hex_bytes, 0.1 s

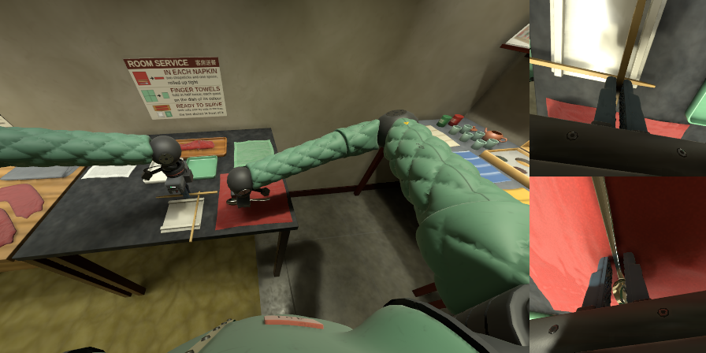R -80 611 451, -3 94 34, 11 34 -94, 16. L -295 538 423, 0 100 0, -12 0 99, 6. Base. Head -7 46. Camera 1431, 1 72 69, 100 -1 0

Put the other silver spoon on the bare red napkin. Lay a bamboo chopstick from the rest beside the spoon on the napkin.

81C80679D7EC7F6803DBD800800800800800800F65800800800800800
